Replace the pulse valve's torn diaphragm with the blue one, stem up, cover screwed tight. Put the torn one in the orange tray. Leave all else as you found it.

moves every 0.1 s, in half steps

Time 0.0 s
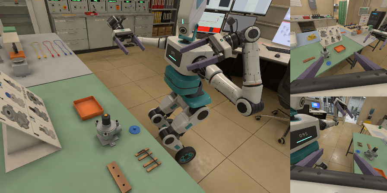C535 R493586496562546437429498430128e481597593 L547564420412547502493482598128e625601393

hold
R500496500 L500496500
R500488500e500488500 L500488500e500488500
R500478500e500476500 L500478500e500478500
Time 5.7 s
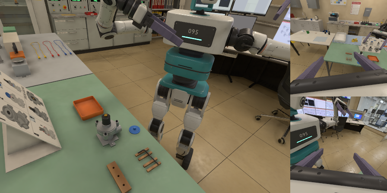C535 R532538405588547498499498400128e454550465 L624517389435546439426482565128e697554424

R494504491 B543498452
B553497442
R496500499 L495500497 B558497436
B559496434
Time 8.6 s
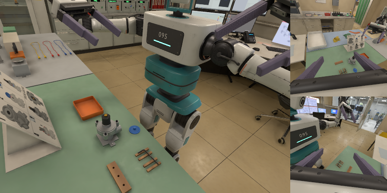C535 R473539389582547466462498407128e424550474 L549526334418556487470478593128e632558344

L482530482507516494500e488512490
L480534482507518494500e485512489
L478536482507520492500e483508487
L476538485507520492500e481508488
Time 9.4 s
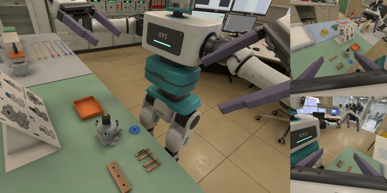C535 R473539389582547466462498407128e424550474 L538543327425564518498470595128e624561339

L472546492505522495500e479502486
L472548494505520493500e477506487
L472546496505520493500e477502487
L473546498503520495500e479500488
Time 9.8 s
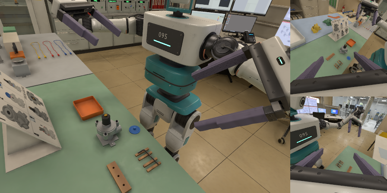C535 R473539389582547466462498407128e424550474 L532553326433566533512466593128e619562336

L477546499503518495500e481500490
L479544498503518495500e481498490
L481542498503518495500e481496490
L484542500501516494500e484496491
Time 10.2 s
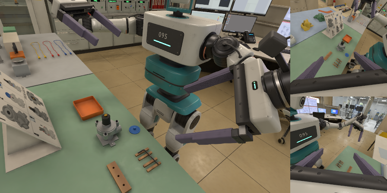C535 R473539389582547466462498407128e424550474 L527563326441568544524463590128e614561334

L486540501501514494500e486496493
L488534501501512496500e488490492
L490532500501512496500e489494494
L494528499499510496500e489496494
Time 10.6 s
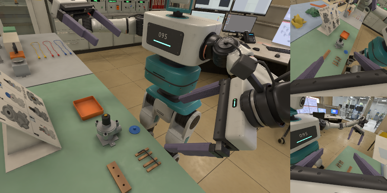C535 R473539389582547466462498407128e424550474 L525571326449569551532461586128e611560332

L494526499499508496500e493492495
L496522499499508496500e493490495
L498516498500506498500e493498497
L498514500500504498500e495496497
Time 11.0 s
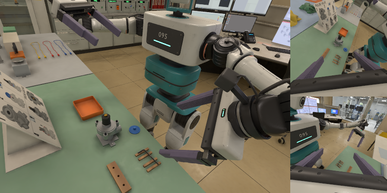C535 R473539389582547466462498407128e424550474 L523576325454571553537460584128e609559331

L500510500
L500504498500502500500
hold
hold
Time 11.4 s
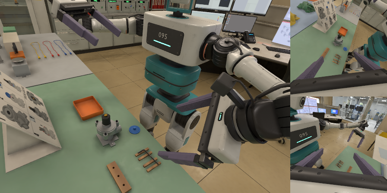C535 R473539389582547466462498407128e424550474 L523577325455571554538460584128e609559331

hold
R509522494503502503495
R519544485508504507486
R528564479510506510500
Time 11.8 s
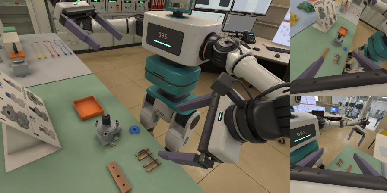C535 R475544388580549466461500408128e424551474 L523577325455571554538460584128e609559331

R534578476511508514476
R537588473512510516500
R539592471514510515490
R539594471514512515500
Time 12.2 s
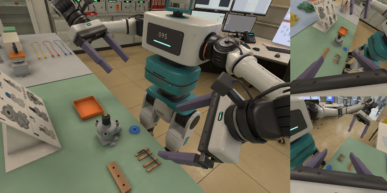C535 R483563382572561466455504411094e425554471 L523577325455571554538460584128e609559331

R539592473514512517490
R539592473512512518500
R539592471512512516490
R539594471512512516500
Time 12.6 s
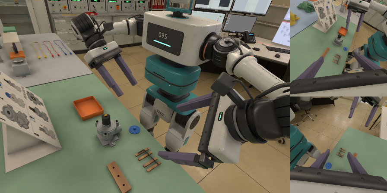C535 R492583375560573467446506416074e427557465 L523577325455571554538460584128e609559331

R539594473512512516490e517500457
R539592473512512516500e521502454
R539590471510514516490
R539592471510514518500
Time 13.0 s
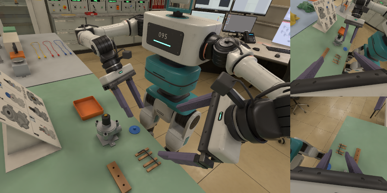C535 R501604369548582469438507422054e432558455 L523577325455571554538460584128e609559331

R537592473510514518489
R537590473510514516500
R537590473510514516492
R535584474508514517500
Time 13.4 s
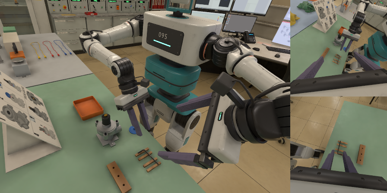C535 R510624363534590472430504429035e442561442 L523577325455571554538460584128e609559331

R532576477505512515495
R526562480505510511500
R519546485504508509500
R511526494
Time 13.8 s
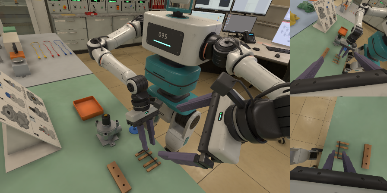C535 R516639359523594474424501435030e452565433 L523577325455571554538460584128e609559331

hold
hold
hold
R503514495500500500495
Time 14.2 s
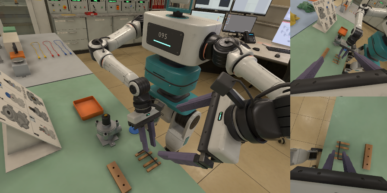C535 R516640358522594474424500435030e453566432 L523577325455571554538460584128e609559331

R506528490500500500489
R510536488
R510536488500500500485
R508534488
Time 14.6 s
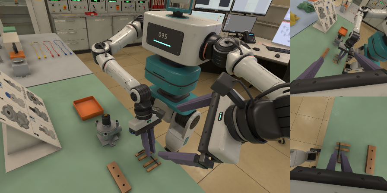C535 R518647356522594474424500435015e456570431 L523577325455571554538460584128e609559331

R506530490
R503518493
hold
hold
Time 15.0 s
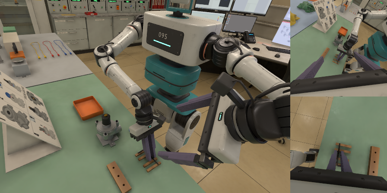C535 R519651354522594474424500435015e459572430 L523577325455571554538460584128e609559331

R500498500498500500485
hold
R500500500500500500500
hold
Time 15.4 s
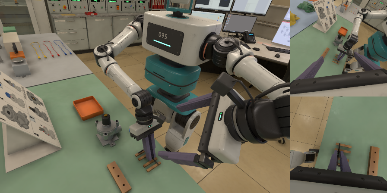C535 R519651354522594474424500435005e458572430 L523577325455571554538460584128e609559331

hold
hold
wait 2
R500478500
R498452502500498502500
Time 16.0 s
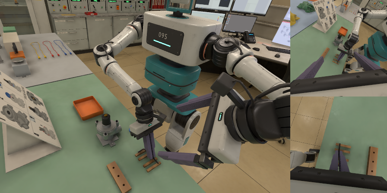C535 R519647354522594474424499435005e458571430 L523577325455571554538460584128e609559331

R490426508494482511500
R481412516489464523500
R469426525484440538500
R458448534481422551500
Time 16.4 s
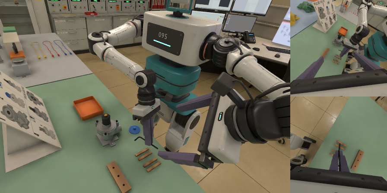C535 R513631359510595469454477414005e453558430 L523577325455571554538460584128e609559331

R453458539484414557500
R453458539491414559500 L499502504500500498491
R453458539495416562500 L487508517501502496500
R455458539500416566500 L475514534500506492471
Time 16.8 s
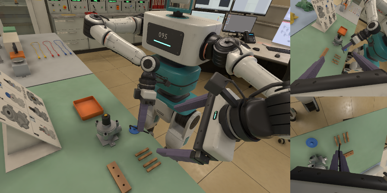C535 R503622368489592461529466411005e449541432 L521579328457572555538459583110e608559330

R453458539506418566500 L459522556501510487500
R453458539511420569500 L448528571501512485480
R455458539517422568500e533416503 L442530580500514484500
R459458536521428565500 L442532582502514481480
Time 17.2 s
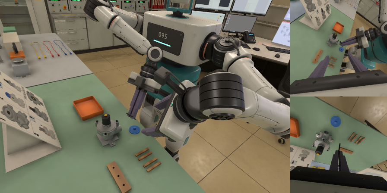C535 R493612376468584456584503446005e453523434 L510585344472576559541454579069e596563328

R463466529518444555500 L442532580502514481500
R474478522515462540500 L442530580502514483481
R488488511509482521500 L442530578501514485500
L447528573501512485491
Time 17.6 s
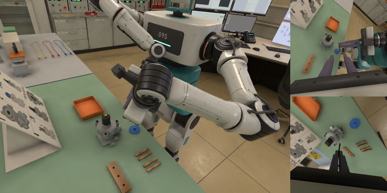C535 R489608380459579454590529469005e458513435 L497592362489578562542447574032e576567328

R500500500500500500500 L458522559501510487500
L470516539500506492500
L486506520
L497502505500500500500
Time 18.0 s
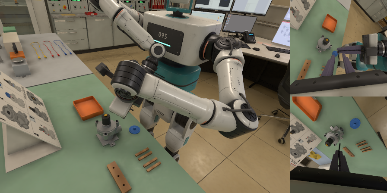C535 R489608380459579454591529469005e458513435 L492594369496578563542444572031e565568330

L500500500
hold
L500502502500500500495
L500510508
L498520517500500500488
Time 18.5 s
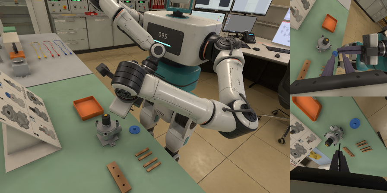C535 R489608380459579454591529469005e458513435 L492595370496578563542444572031e565569330

L497526521
L497528523500500502490
L499528523
L500524518500500500500
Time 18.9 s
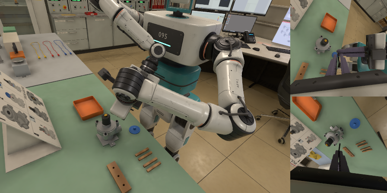C535 R489608380459579454591529469005e458513435 L491601375496578563543445572014e565572331

hold
L498502502
L500500500500500500486
hold
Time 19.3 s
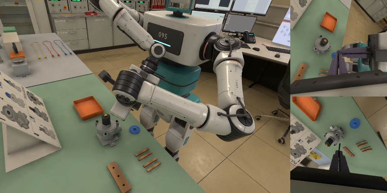C535 R489608380459579454591529469005e458513435 L491603376496578563542444572004e565573331

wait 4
R500500500500500500520
hold
hold
hold
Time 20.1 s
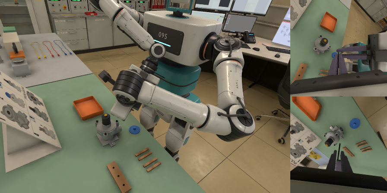C535 R489608380459579454591529469025e458513435 L491603376496578563542444572004e565573331

hold
hold
R505490505
R514472515
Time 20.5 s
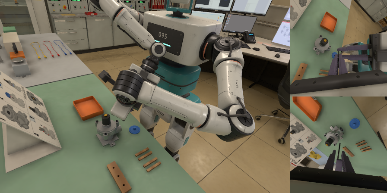C535 R490606381459579454591529469025e458513435 L491603376496578563542444572004e565573331

R509464531501512487517
R490470545504534464500
R464488551510554443519
R443510547513568430500
